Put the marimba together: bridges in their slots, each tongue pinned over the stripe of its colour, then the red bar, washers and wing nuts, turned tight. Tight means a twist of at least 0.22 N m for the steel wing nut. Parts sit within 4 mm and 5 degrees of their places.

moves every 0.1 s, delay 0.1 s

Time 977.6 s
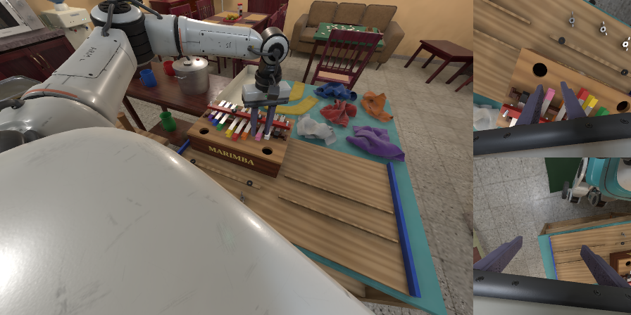C551 R598524222500600500425500566128e580477152 L519600353501600501401501487038e446524344 E542552

L492525462499520501500
L491532465499520501500
L491536469499520500500
L491538472499519500500
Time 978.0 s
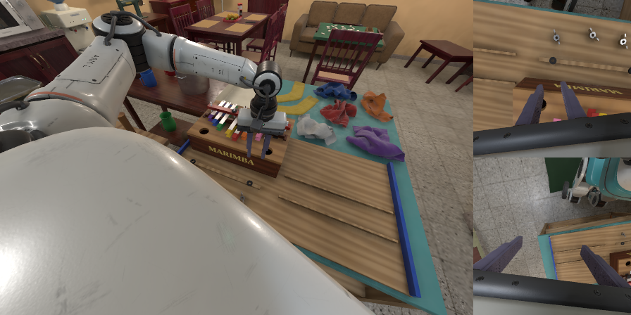C551 R598524222500600500425500566128e580477152 L516612337500600500402500518038e443528344 E542552

L491538475500517500500
L494532482500512500500e504510501
L497523490499506500500
L499512496
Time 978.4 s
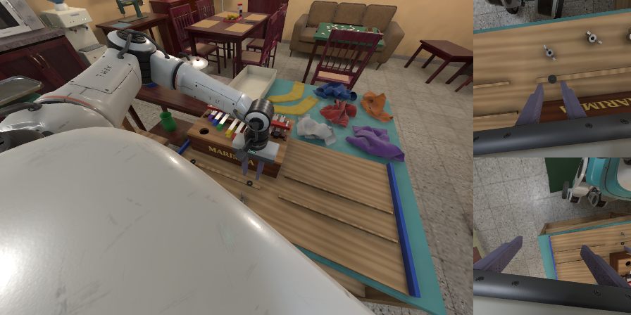C551 R598525222500600500425500566128e580478152 L513627328500600500408500539038e444534344 E542552

L499504499500501500500
hold
L500499500
hold
hold
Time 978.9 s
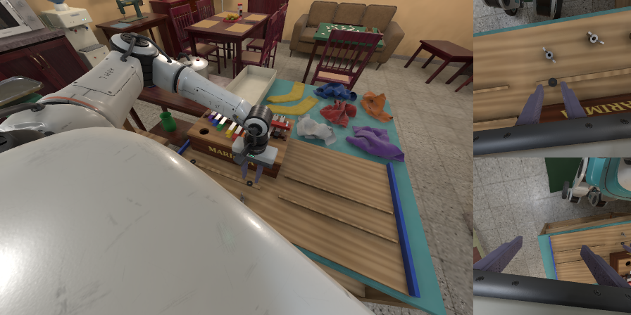C551 R598525222500600500425500566128e580478152 L512629327500600500408500540038e444536344 E542552

L500511501
L500522502500499500500
L500526501
L499523500
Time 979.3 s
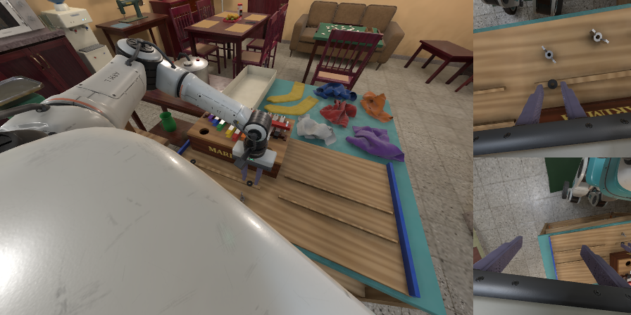C551 R598525222500600500425500566128e580478152 L513635327500600500408500539038e445538344 E542552

L500514500
hold
hold
L500499500500500499462
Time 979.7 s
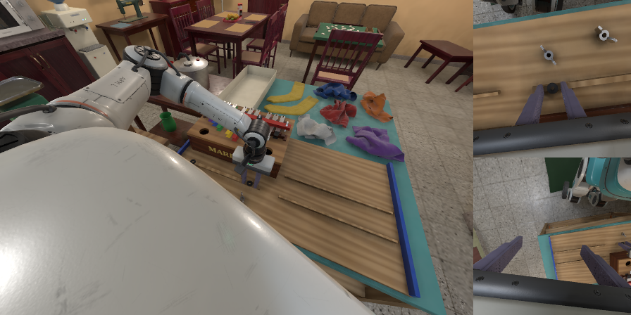C551 R598525222500600500425500566128e580478152 L512641327500600500408500539038e447541344 E542552

hold
L500500500
hold
hold
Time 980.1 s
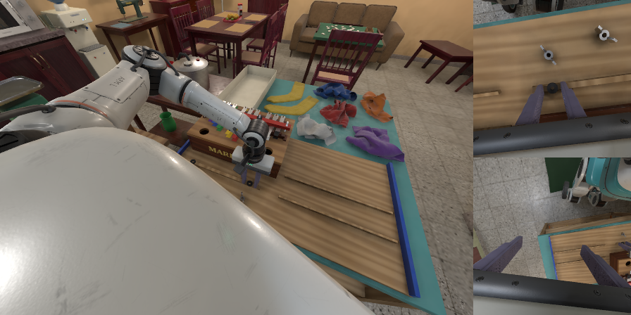C551 R598525222500600500425500566128e580478152 L512640327501600500408501539027e446541344 E542552

hold
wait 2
L500489501
L501476502500498500500
L505463506500491501500
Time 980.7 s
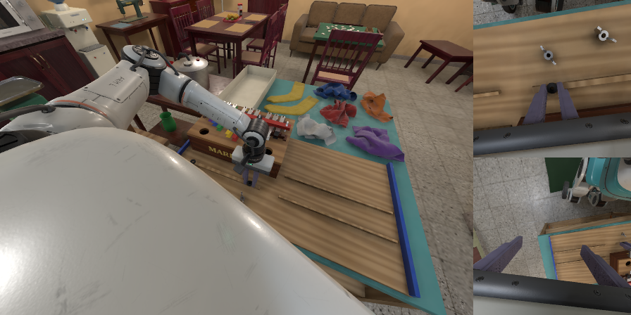C551 R598525222500600500425500566128e580478152 L512639327501600500408501539023e446540344 E542552

Re500500501 L507455510500485501500e498479500
L510453513500482500500e498478500
Re500500500 L511455514500482500500e502481499
L514462518500482501500e506484500
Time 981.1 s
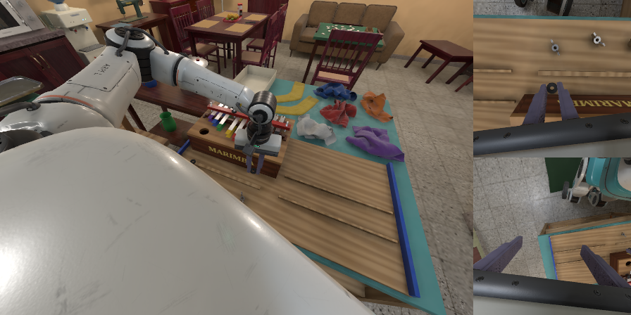C551 R598525222500600500425500566128e580478152 L515621332501600500402501521023e444533344 E542552

L518468523500482501500e511489500
L522474528500481500500e516491500
L525482532500482500500e522492499
L529488537500482500500
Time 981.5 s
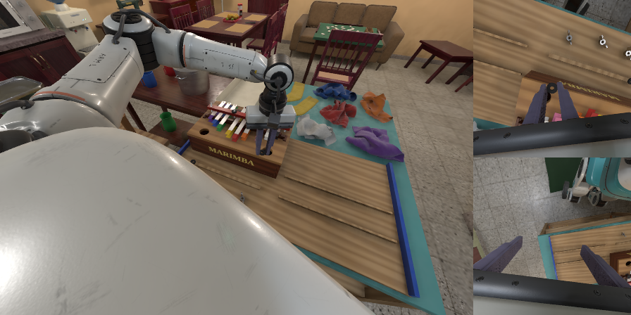C551 R598525222500600500425500566128e580478152 L523606341500600499400500492023e449527344 E542552

L531492540501482500500
L532494541501482499500
L532496540501482499500
L530497539501483500500
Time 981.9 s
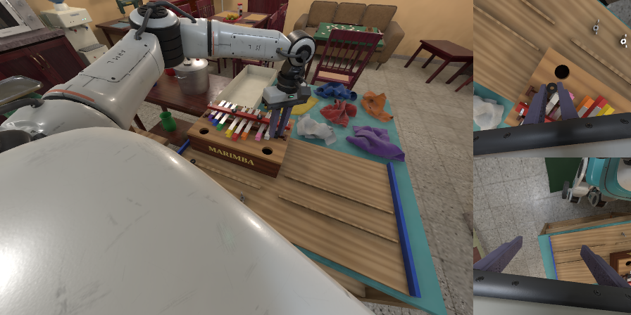C551 R598524222500600500425500566128e580477152 L536600358500600499406499465023e463525343 E542552

L528498537502484500500
L524502531502487500500
L518506523502490500500
L510506514502494499500
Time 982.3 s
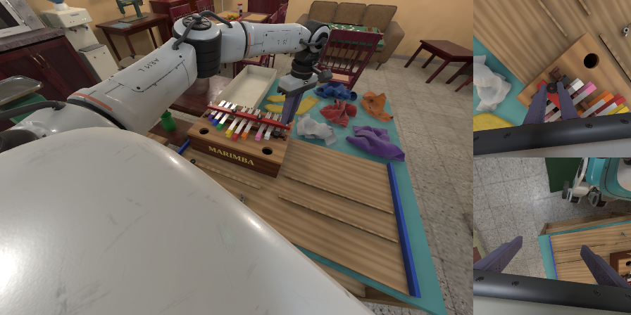C551 R598524222500600500425500566128e580477152 L548599374500600498417499444023e483528338 E542552

hold
L500501502
hold
hold
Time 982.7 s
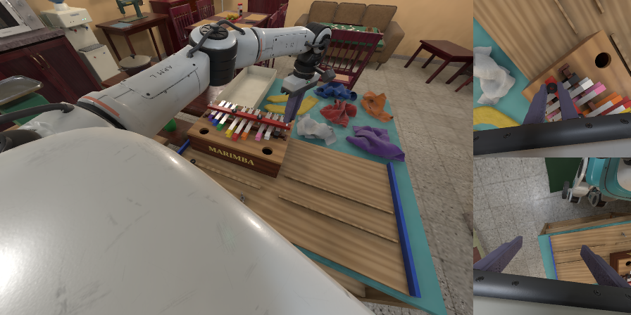C551 R598524222500600500425500566128e580477152 L551601377501600500421501439023e488530335 E542552

L499502500
L498503501
L498505502
L499506501
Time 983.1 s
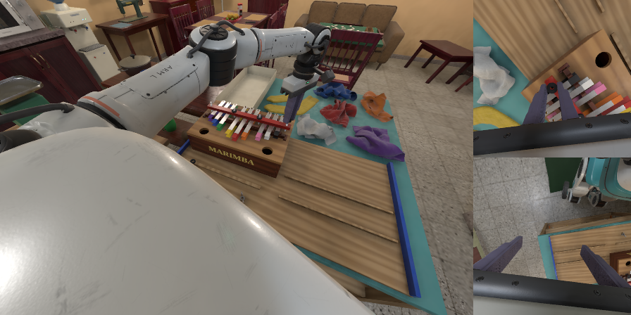C551 R598524222500600500425500566128e580477152 L551601377501600500420501439023e488530336 E542552

L500506500
L500506500
L500506500
L500505500
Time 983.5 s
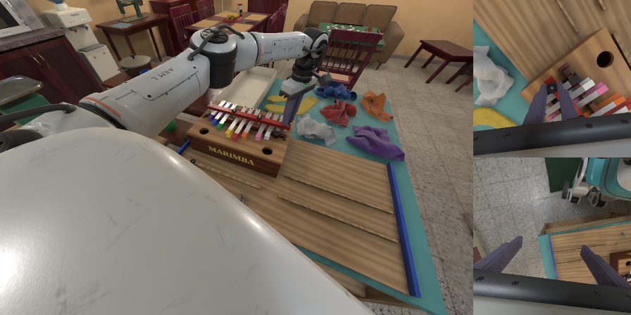C551 R598524222500600500425500566128e580477152 L550604378500600500420500439023e488532336 E542552

L500505500
L500505500
L500505500
hold
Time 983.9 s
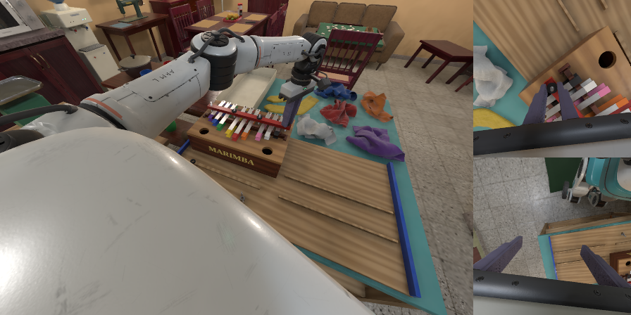C551 R598524222500600500425500566128e580477152 L550606378501600500420501439023e488533336 E542552

hold
L500501500499500500510
L500501500499500500509
hold
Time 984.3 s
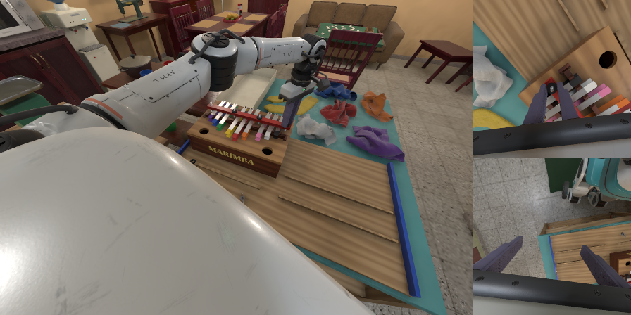C551 R598524222500600500425500566128e580477152 L550607378501600500420500439023e488533336 E542552

hold
hold
hold
hold
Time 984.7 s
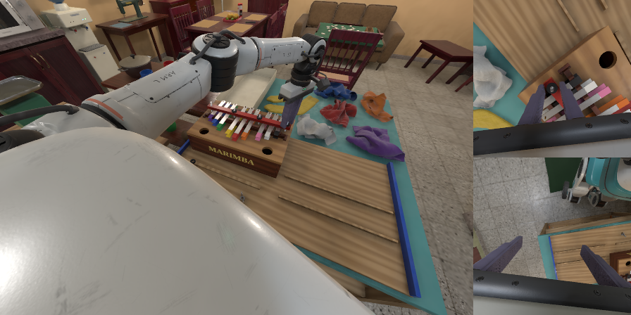C551 R598524222500600500425500566128e580477152 L550607378500600499420500439033e488533335 E542552

hold
hold
hold
L499489500
L496478499
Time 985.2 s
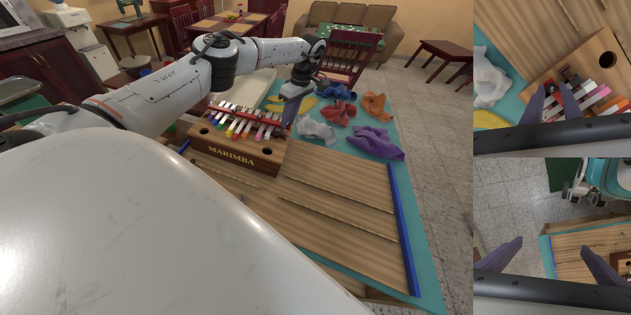C551 R598524222500600500425500566128e580477152 L550607378500600499420500439032e488533335 E542552

L482478496
L467485493500500500506
L455493491
L449500488e441490514
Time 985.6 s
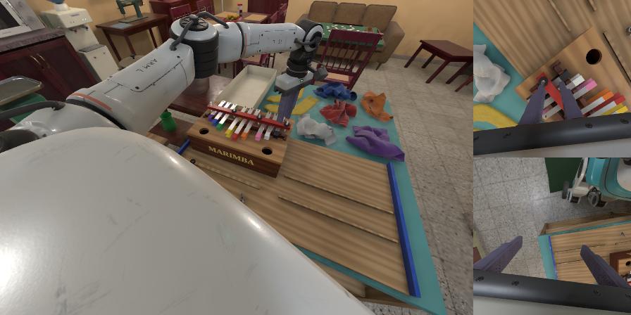C551 R598524222500600500425500566128e580477152 L543599376501600500420501439032e476527340 E542552

L446504487
L446505486
L446505487
L446505487
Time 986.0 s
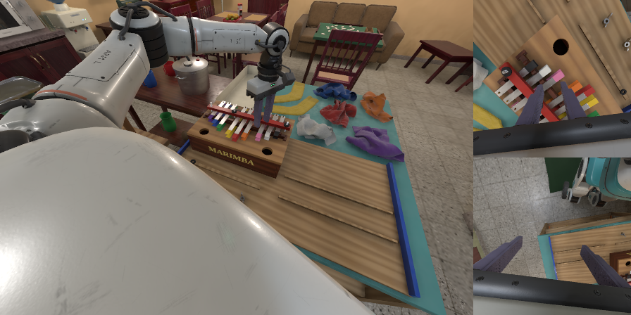C551 R598525222500600500425500566128e580478152 L520600370501600500420501439038e449525344 E542552

L445505487
L446505488
L446505488499501501500
L446505487
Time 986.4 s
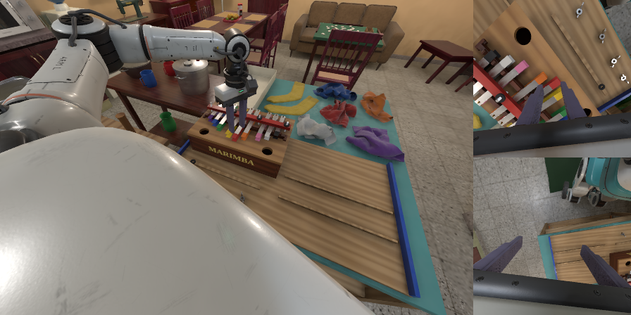C551 R598525222500600500425500566128e580478152 L496602365501600500421501439038e425528340 E542552

L447508487
L448512488
L451520488
L455528489
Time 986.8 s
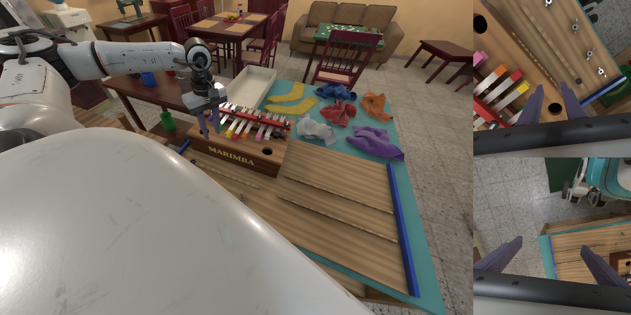C551 R598525222500600500425500566128e580478152 L473606359501600500420501440038e404533328 E542552

L462535492
L468541493
L477539494500501501500
L486530497e497503495
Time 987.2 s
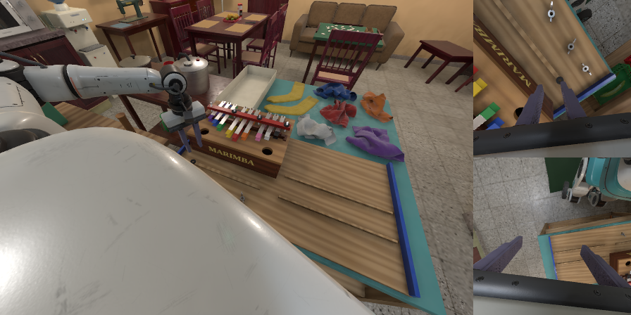C551 R598525222500600500425500566128e580478152 L455621355500600499420500440038e392537317 E542552

L494518499e499503498
hold
hold
hold
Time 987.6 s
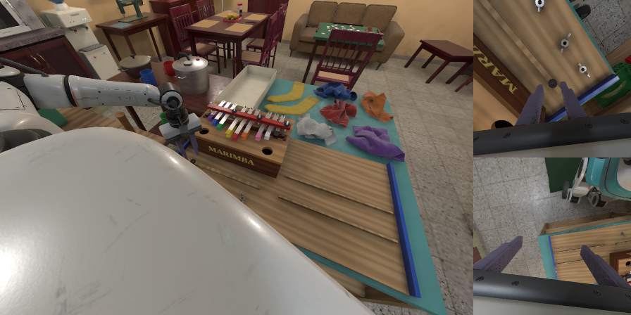C551 R598524222500600500425500566128e580477152 L452629354500600500419500441038e391537316 E542552

L500500500
L500503500
L498514502
L497523503
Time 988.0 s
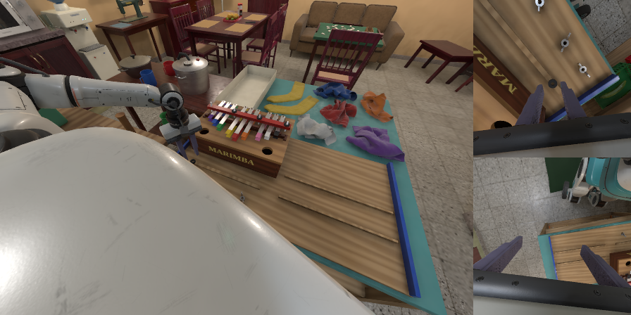C551 R598524222500600500425500566128e580477152 L451630354500600500419500441038e391537316 E542552

L498525501
L500521500
L500511500
hold
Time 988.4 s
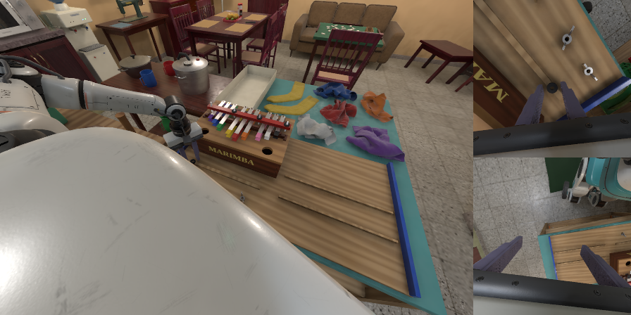C551 R598524222500600500425500566128e580477152 L451640354500600499419499441038e394537320 E542552

hold
L500500499500500499462
hold
L500500500
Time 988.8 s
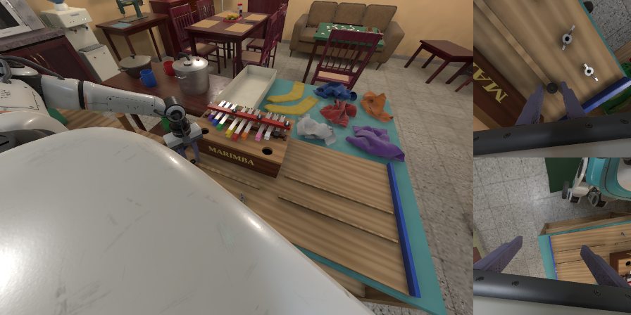C551 R598524222500600500425500566128e580477152 L451640354500600500420500441038e394537320 E542552

hold
hold
hold
hold
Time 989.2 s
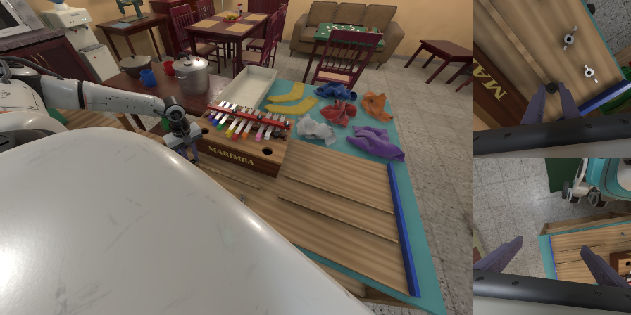C551 R598524222500600500425500566128e580477152 L450640354500600499422500437028e394537319 E542552

hold
hold
L500501500500502501500
L500501500
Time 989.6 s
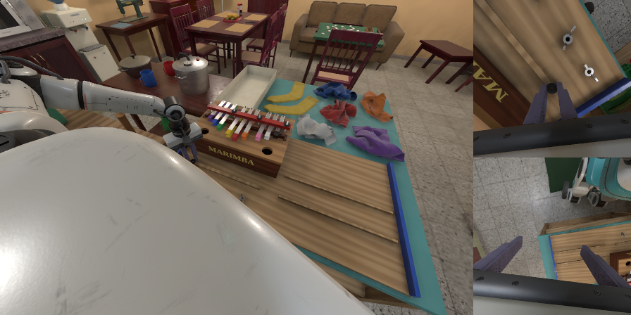C551 R598524222500600500425500566128e580477152 L451640354501600500420500440021e394537319 E542552

L500502500
hold
hold
L500490501
L501477502500498500500
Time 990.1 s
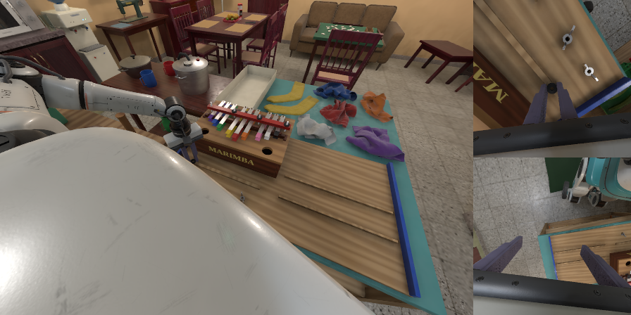C551 R598525222500600500425500566128e580477152 L451640354500600500420500441021e394537320 E542552

L502462507500494500500
L504452513500491500500
L505449517499490500500
L507451522499489500500
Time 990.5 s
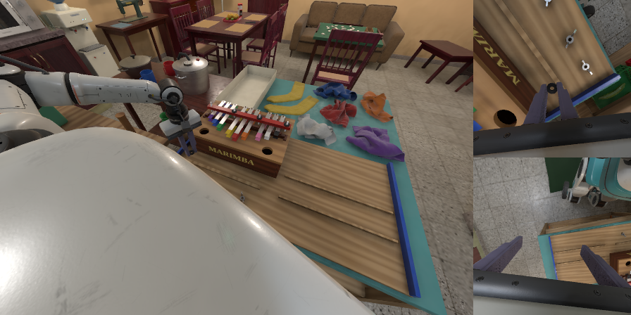C551 R598524222500600500425500566128e580477152 L452625358500600500424501435021e392537317 E542552

L510457531500489500500
L513465539500488501500
L515477546500488501500e531488528
Re501498499 L517486550501489500500e535485528
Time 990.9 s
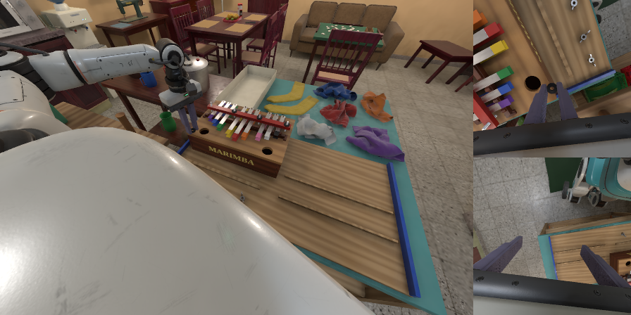C551 R598524222500600500425500566128e580477152 L456606371500600499437500423021e398535323 E542552

L517492552501490500500
L517494553501490500500
L517496551501490500500
L515498549502491500500
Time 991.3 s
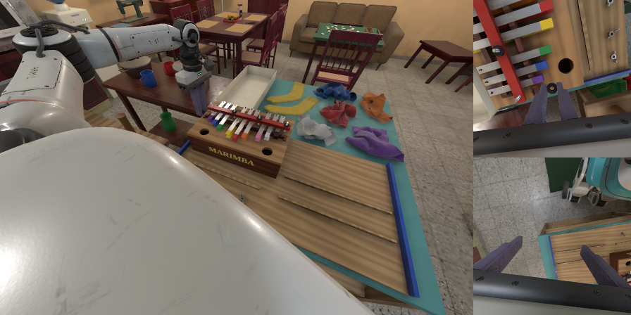C551 R598525222500600500425500566128e580478152 L463602393500600498450499413021e416530336 E542552

L512502540502493501500
L509506530502495501500
L504506517502497500500
L501503506501499500500
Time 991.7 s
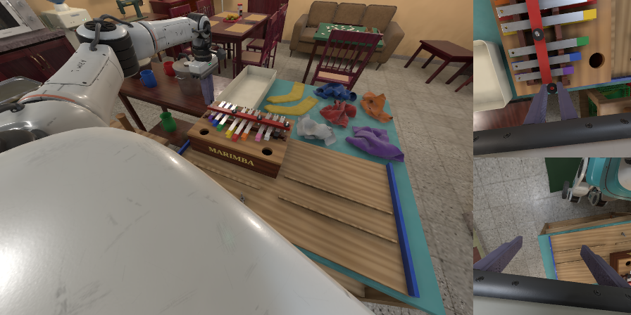C551 R598525222500600500425500566128e580478151 L469602410500600499460499408021e436530343 E542552

hold
L499501500
hold
hold
